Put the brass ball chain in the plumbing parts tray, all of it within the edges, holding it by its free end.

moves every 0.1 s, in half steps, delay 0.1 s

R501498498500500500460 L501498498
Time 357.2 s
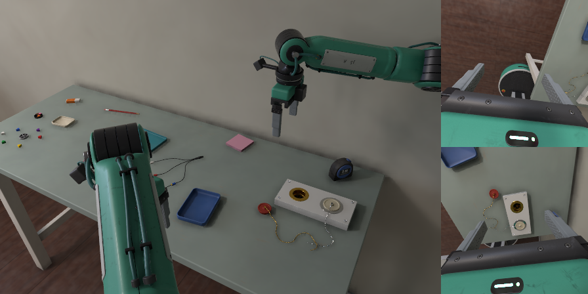C537 R539637459500600500550500586110e632599457 L461635354500600500551500586110e492591266

R502500494500506500460e496496501
R504504489500514500460e500490506
R506510481500524500460e503494505 L503498497
R509518471500532500460
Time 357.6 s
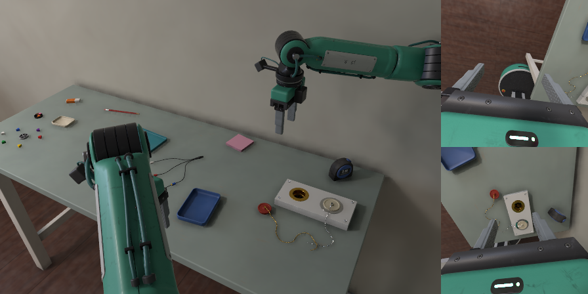C537 R540639457500600500559500581045e632598458 L461635354500600500551500586110e492591266

R512526460500534500479
R515532452500534500500
R515538446500536500500
R515540444500536500500
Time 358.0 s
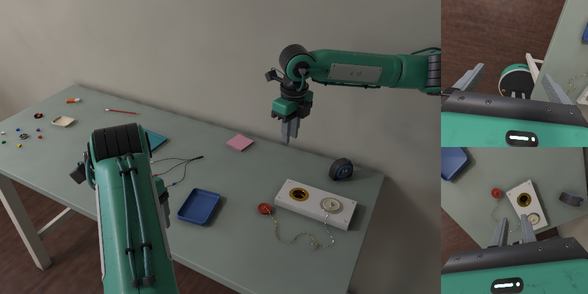C537 R542645449500600500576500565024e634602456 L461635354500600500550500586110e492591266

R516542442500536500500
R516540442500536500500e506540468
R516542442500534500500e507542464
R516540442500534500500e506540466
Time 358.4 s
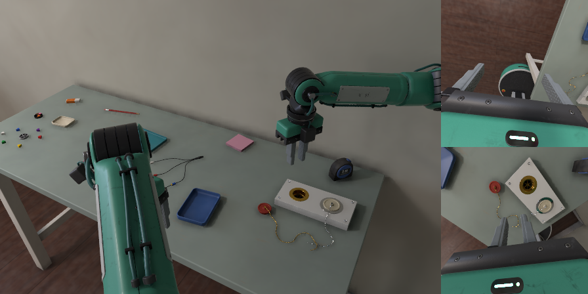C537 R545654437500600500591500542024e637609450 L461635354500600500550500586110e492591266

R516540442500536500500
R516540442500536500500
R515542444500534500500
R516542442500534500500
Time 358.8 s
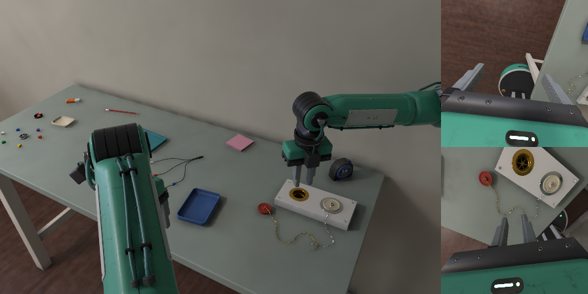C537 R548664425500600500599500516024e639618443 L461635354500600500551500586110e492591266

R518542443500536500500e506528468
R515542444500536500500e505518478
R515546446500534500500
R514548450500534500500
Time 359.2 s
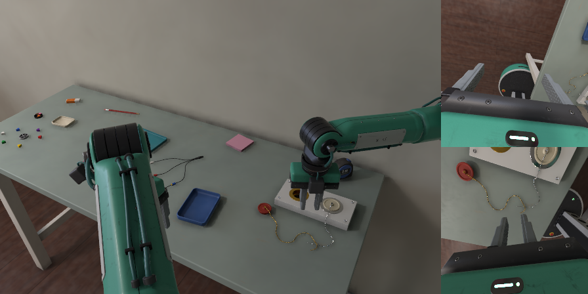C537 R551673413500600500599500489024e641623437 L461635354500600500550500586110e492591266

R514550456502536501500
R511552464502536501500
R508550473500534500500
R506544481499534502500
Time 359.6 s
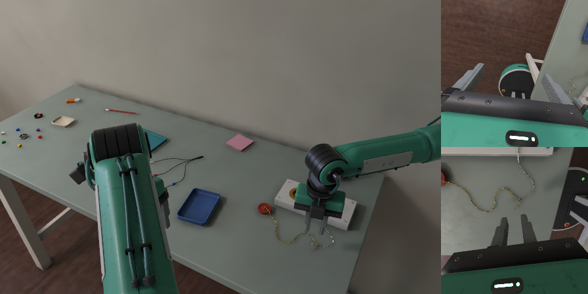C537 R553685404500600500593500463024e644630428 L461635353500600500551500586110e492591267

R505534491499532502500
R503522497500526500500e497502497
R503512499500516500500e491494510
R500504500
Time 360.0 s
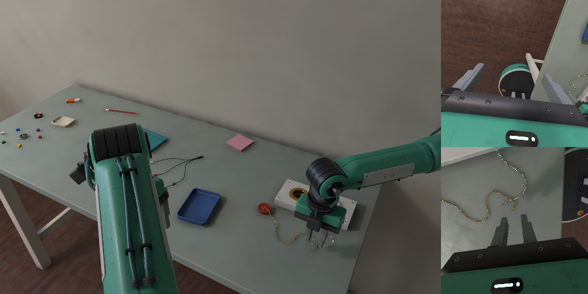C537 R554692402500600500583500444024e645633424 L461635353500600500550500586110e492591267

R503500499500502500500
hold
hold
R502506501
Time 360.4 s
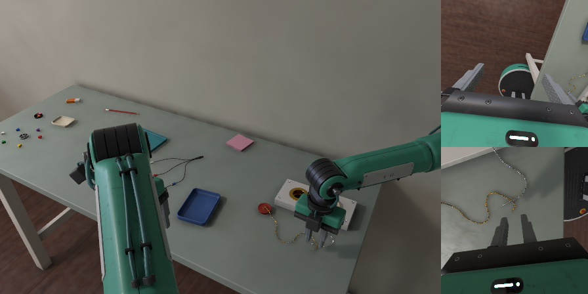C537 R554692402500600500582500442024e645632425 L461635354500600500551500586110e492591267

R503516505
R505530506
R506540506
R505538506
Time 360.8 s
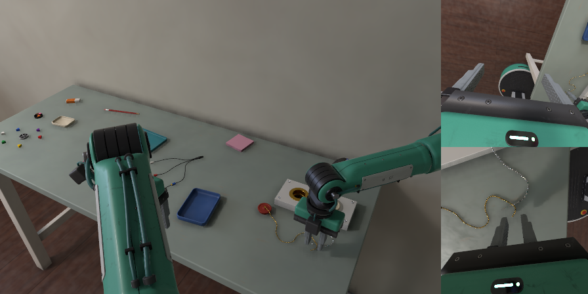C537 R554697403500600500582500443024e645632424 L461635354500600500551500586110e492591267

R501526503
R500514500
hold
R503504499
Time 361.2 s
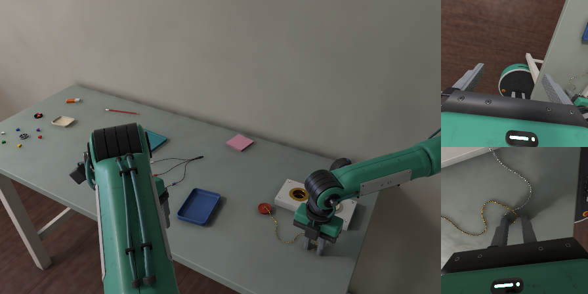C537 R555702404500600500582500442024e645633423 L462635353500600500550500586110e492591267

hold
R503504499500500500490
hold
R502502501
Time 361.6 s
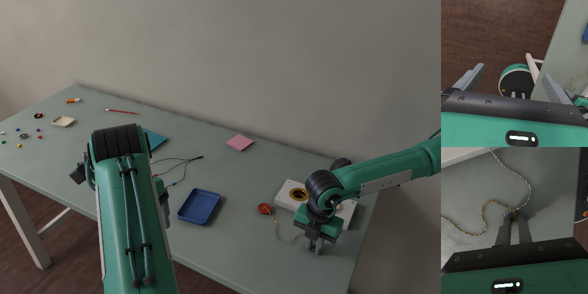C537 R555702404500600500582500442014e645633423 L461635354500600500550500586110e493591267

R502502501500500500486
hold
R503502499
hold
R503498499
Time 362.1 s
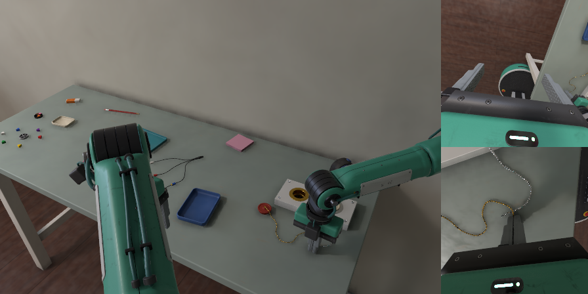C537 R555702404500600500582500442000e645633424 L461635354500600500550500586110e492591267

R502484501
R497464503
R485442516
R472426531501500503500e477488520
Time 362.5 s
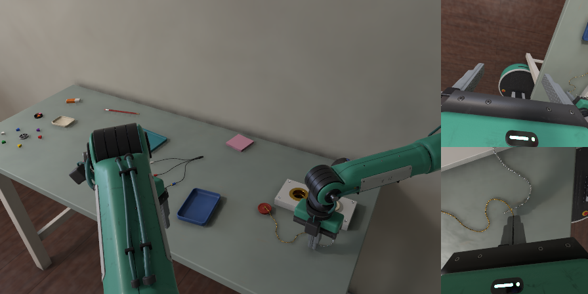C537 R554697405500600500582500443000e645632425 L461635354500600500551500586110e492591267

R459416544e468484523
R453416550503500505500e462480528
R450414554504500508500e459476529
R452416552504500508500
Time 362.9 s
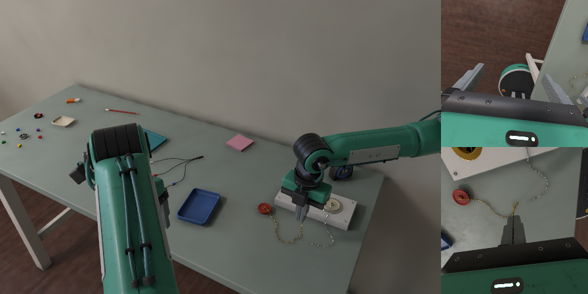C537 R545679415496600502582504443000e639628430 L461635354500600500550500586110e492591267

R452414552506500508500
R452414552506500508500e458454548
R450416552505500510500e458450548
R452414554505500510500e458458535
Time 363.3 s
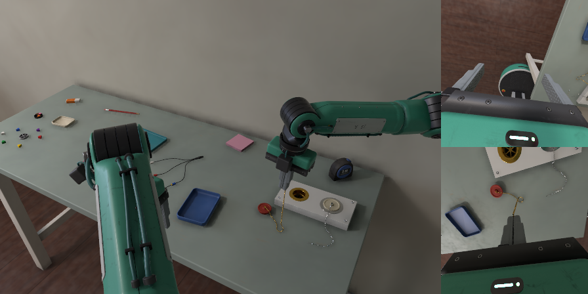C537 R534661426490599506581511443000e631621438 L461635354500600500550500586110e492591266

R457410545506500508500e459466523
R465404537506500508500e463460526
R475398526504500508500e469446539
R486398517503500505500e472442542
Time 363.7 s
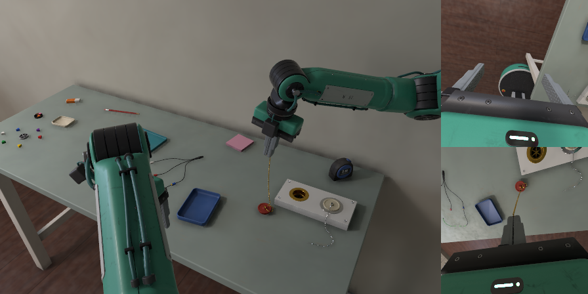C537 R525641436484598509580518444000e624612445 L461635354500600500550500586110e492591266

R493404508501500504500e475440538
R495416503501500503500e476446530
R487432502e469448524
R474452504e464454516
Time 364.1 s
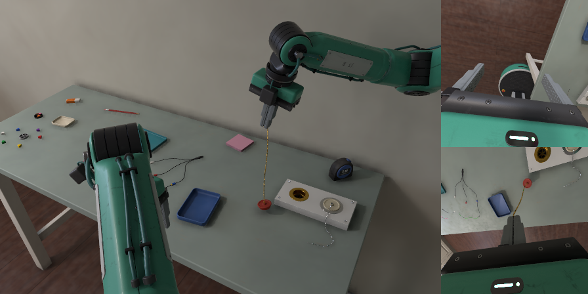C537 R523622438481598511580522444000e619600454 L461635354500600500550500586110e492591266

R458472508498500499500e455468503
R445490510e447484488
R433498513
R424498514
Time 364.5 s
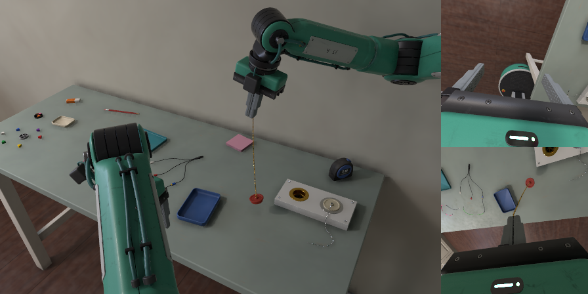C537 R512617440482598509580520444000e610593455 L461635354500600500550500586110e492591266

R420496515500500500500
R420496515
R422498516
R424498516499500502500
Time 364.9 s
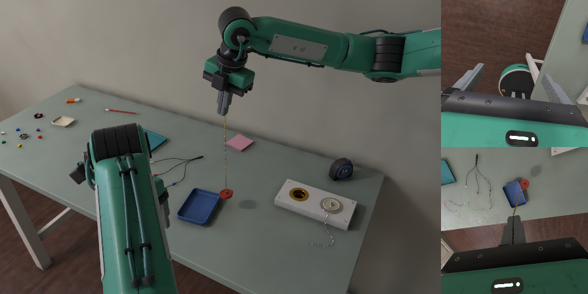C537 R492617444483598509580519444000e592586448 L461635354500600500551500586110e493591266

R433496515
R441496513
R455498509
R469498505
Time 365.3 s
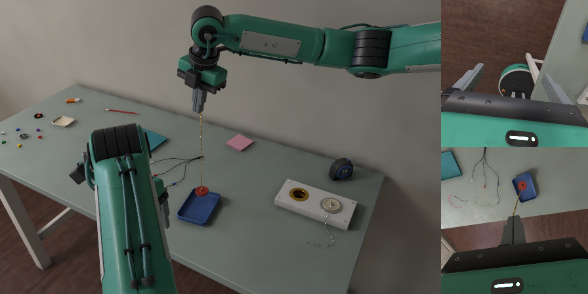C537 R480617447483598508580519443000e583582443 L461635354500600500550500586110e493591266

R486498504
R495496503
Re488502490
hold
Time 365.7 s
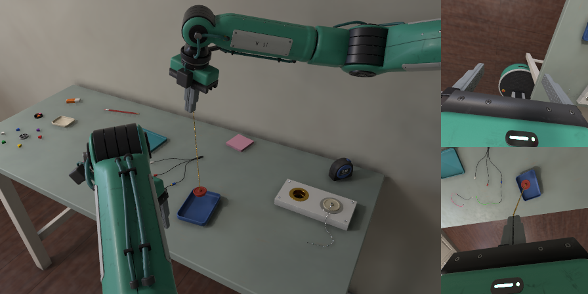C537 R476617447482598508580519444000e578580440 L461635353500600500551500586110e493591266

hold
hold
hold
hold
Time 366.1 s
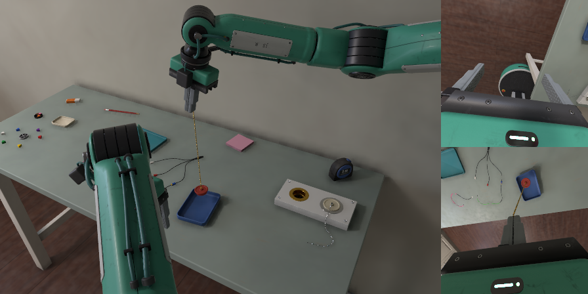C537 R476617447482598508580519444000e578580440 L461635353500600500550500586110e492591266

R505496497
R507496498
hold
hold
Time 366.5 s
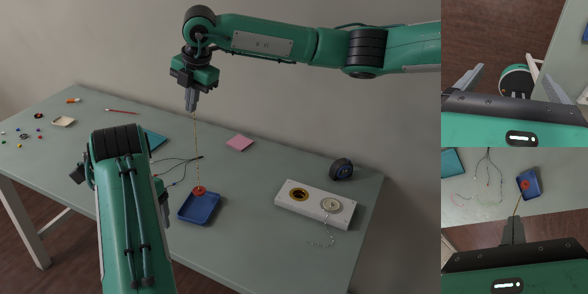C537 R477617447482598508580519444000e579580440 L461635353500600500551500586110e492591266

hold
hold
hold
hold
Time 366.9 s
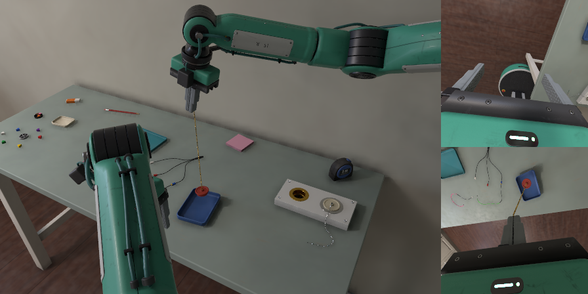C537 R477617447482598508580519444000e579580440 L461635354500600500551500586110e492591266

hold
R503510499
R503526499501500503500
R499542496503500505500
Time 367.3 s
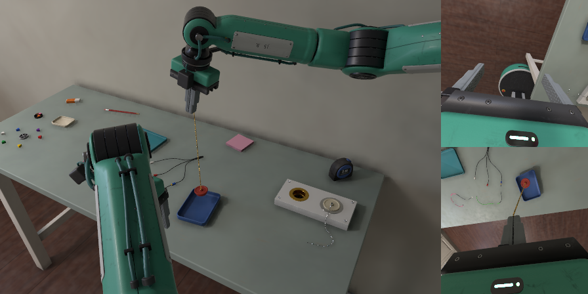C537 R477619447482598508580520444000e579581440 L461635353500600500551500586110e492591266

R497548489503500509500
R491548474505500512500
R489542461507500513500
R484548451507500513500
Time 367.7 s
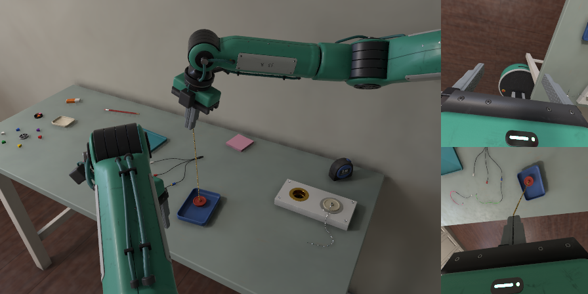C537 R474630442474596512578528444000e582588439 L461635354500600500550500586110e492591266

R484564451506500514500
R488580465507500517500e509550471
R497590484507500517500e516552476
R503596497506500514500e521548479
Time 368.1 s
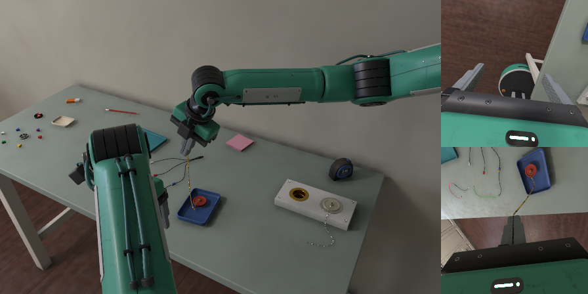C537 R471644435465592517575538446000e584595435 L461635353500600500550500586110e492591266

R507596504506500514500e519544479
R505596504507500513500
R505594504507500513500
R505594504505500510500
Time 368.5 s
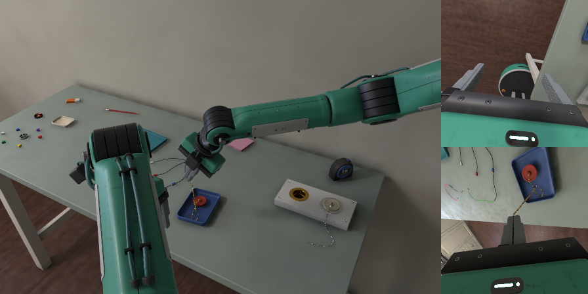C537 R472666436456588521571547448000e588605431 L461635354500600500550500586110e492591266

R507594504504500508500
R506588506
R510582509501500503500
R508566509e479500475
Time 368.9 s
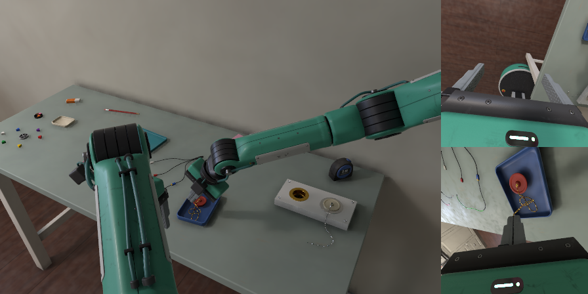C537 R472686437453585523569552449000e588611424 L461635353500600500551500586110e493591266

R510550507e477496480
R506528506
R505516504
hold
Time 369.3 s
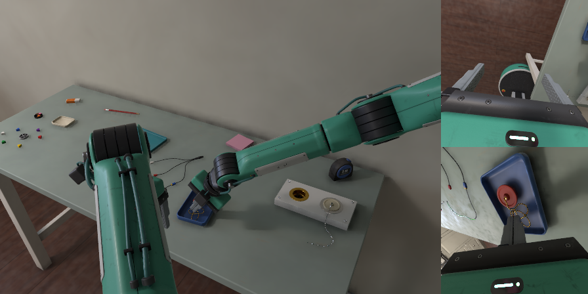C537 R473697439452585523568552449000e585612420 L461635354500600500551500586110e492591266

hold
hold
hold
R503498499499500502516
hold
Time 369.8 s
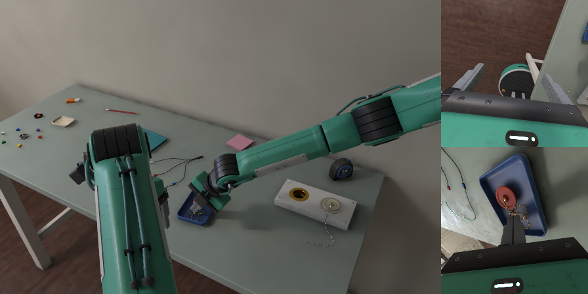C537 R473697439452585523568552449000e585612420 L461635353500600500550500586110e492591266

R504498499500500500500
hold
R505488497
R508472496
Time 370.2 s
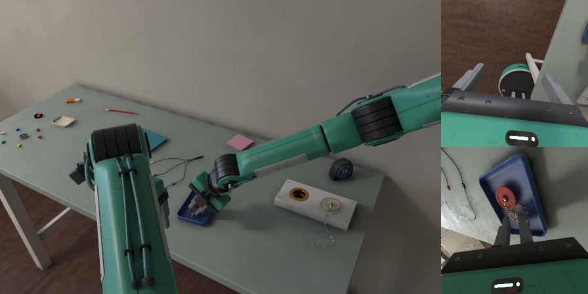C537 R473697439452585523568552449016e585612420 L461635353500600500550500586110e492591266

R512448495500500500540
R514422494500500500540
R515406492500500500540
R515400492500500500540
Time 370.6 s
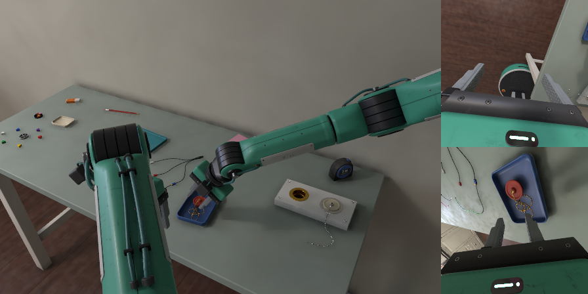C537 R475684438452585523568553449050e591611427 L461635353500600500551500586110e492591266

R513414493498500499540
R509436497498500499532
R507464498
R503484499
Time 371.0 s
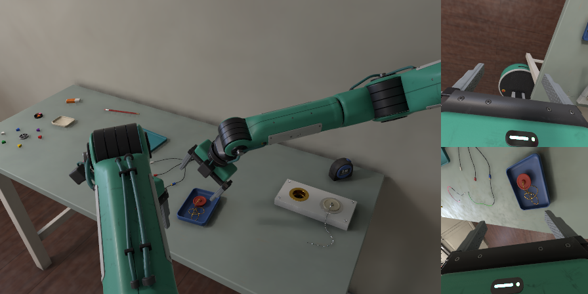C537 R478668437452585522568552449110e596606437 L461635353500600500550500586110e492591266

hold
hold
hold
hold
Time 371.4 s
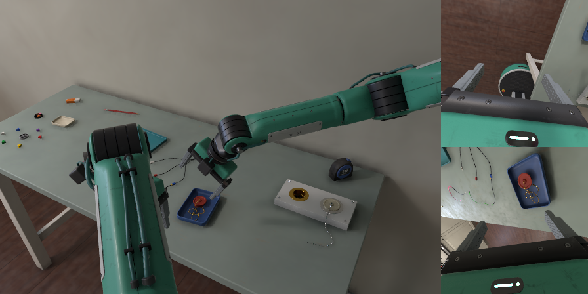C537 R478667437452585522568552449110e596606437 L461635354500600500551500586110e492591266

hold
hold
hold
hold
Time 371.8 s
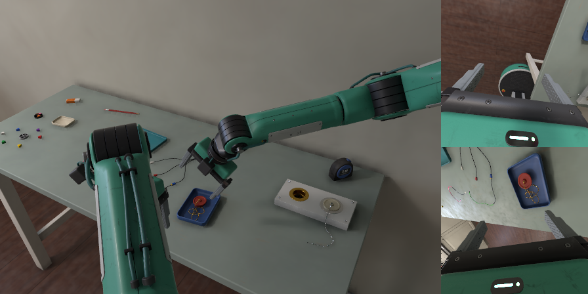C537 R478667437452585522568552449110e596606437 L461635354500600500551500586110e492591266

hold
hold
hold
hold
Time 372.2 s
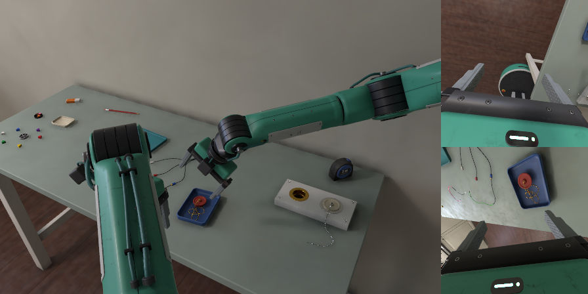C537 R478667437452585522568552449110e596606437 L461635354500600500551500586110e492591266

done
